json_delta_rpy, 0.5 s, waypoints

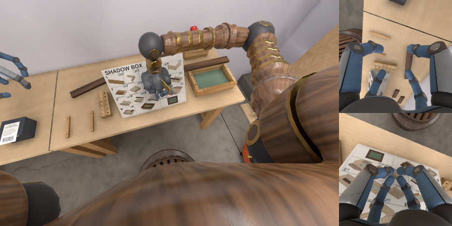R 475 -56 170, 0 -1 -100, 42 91 -1, 17, tips 0 -18 179, 18 0 178, 0 18 179, -18 0 179. L 595 531 304, 0 0 -100, 46 89 0, 88, tips 0 54 179, 53 0 179, 0 -54 179, -54 0 179. Base. Camera 95 -14 743, 41 -11 -91, -26 -97 0

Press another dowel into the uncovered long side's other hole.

{"right": {"position": {"x": -0.3, "y": 190.4, "z": 7.6}, "rotation": {"roll": 0.4, "pitch": 0.2, "yaw": 0.7}, "grip": 0.08, "thumb": {"thumb_x": 0.0, "thumb_y": -0.1, "thumb_z": 0.0}, "index": {"index_x": 0.1, "index_y": -0.1, "index_z": 0.0}, "middle": {"middle_x": -0.6, "middle_y": -0.6, "middle_z": -0.2}, "ring": {"ring_x": 0.5, "ring_y": 0.6, "ring_z": -0.2}}, "left": {"position": {"x": 0.0, "y": -0.2, "z": -0.2}, "index": {"index_x": -0.2, "index_y": 0.0, "index_z": -0.1}, "middle": {"middle_x": -0.1, "middle_y": 0.1, "middle_z": 0.1}, "ring": {"ring_x": 0.1, "ring_y": -0.1, "ring_z": 0.1}}, "base": {"forward": -0.1, "left": 0.0, "turn_left": 0.0}}
